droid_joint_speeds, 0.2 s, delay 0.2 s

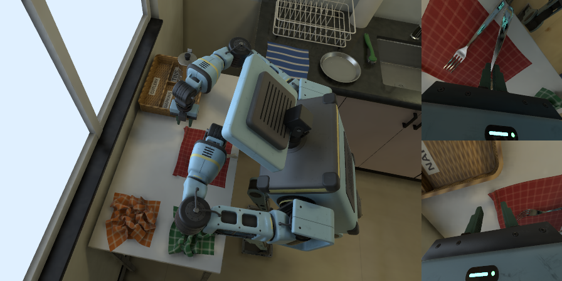R joints 133 34 -95 97 -82 90 -26, 535 -151 69, 0 0 -100, -100 1 0, 40. L joints 134 14 -93 115 99 -85 -49, 379 -7 54, 0 -1 -100, -50 87 -1, 6. Torso joints 311. Base. Camera 369 554 1183, 3 -50 -87, -98 -19 7

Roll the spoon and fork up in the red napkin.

[0.03, 0.05, -0.03, 0.24, 0.03, -0.04, 0.81, 0.66, 0.01, 0.30, -0.05, 0.09, 0.00, 0.00, 0.40, 0.95, 0.011, 0.000, 0.000, 0.00]
